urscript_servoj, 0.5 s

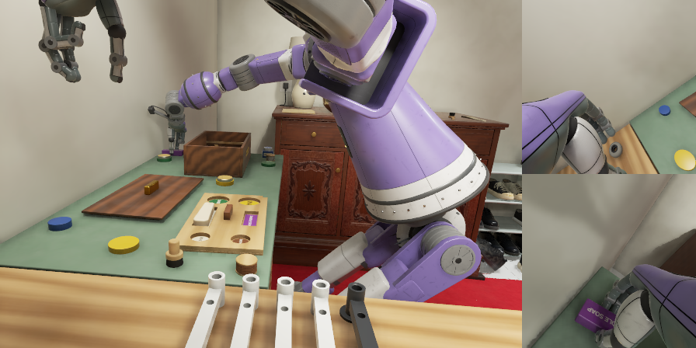R joints 116 47 -118 45 69 -59 101, 614 -558 781, 10 1 -99, 10 -99 0, 26, tips 15 26 124, 24 67 125, 6 67 125, -10 41 65. L joints 143 82 -82 127 85 -85 44, 441 298 1072, 0 0 -100, -100 2 0, 45, tips 15 -9 125, 21 -71 127, 4 -67 126, -10 -40 66. Torso joints 360. Base. Camera 170 769 1072, 6 -96 -27, -100 -8 4
servoj([2.0182, 0.8201, -2.0598, 0.7814, 1.2109, -1.0221, 1.7568]) # right
rq_move(186) # right
set_thumb([0.015, 0.026, 0.124]) # right
set_index([0.024, 0.067, 0.125]) # right
set_middle([0.006, 0.067, 0.125]) # right
set_ring([-0.010, 0.041, 0.065]) # right
servoj([2.4886, 1.4294, -1.4248, 2.2132, 1.4776, -1.4854, 0.7657]) # left
rq_move(136) # left
set_thumb([0.015, -0.009, 0.125]) # left
set_index([0.021, -0.071, 0.127]) # left
set_middle([0.004, -0.067, 0.126]) # left
set_ring([-0.010, -0.040, 0.066]) # left
set_torso([0.360])
set_base([0.000, 0.000, 0.0000])

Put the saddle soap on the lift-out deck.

servoj([2.0560, 0.8441, -2.0562, 0.8253, 1.1973, -1.0547, 1.7561]) # right
rq_move(227) # right
set_thumb([0.016, 0.042, 0.120]) # right
set_index([0.023, 0.061, 0.123]) # right
set_middle([0.006, 0.059, 0.122]) # right
set_ring([-0.010, 0.041, 0.059]) # right
servoj([2.4890, 1.4306, -1.4245, 2.2141, 1.4781, -1.4856, 0.7655]) # left
rq_move(137) # left
set_thumb([0.015, -0.009, 0.124]) # left
set_base([0.000, 0.000, -0.0001])
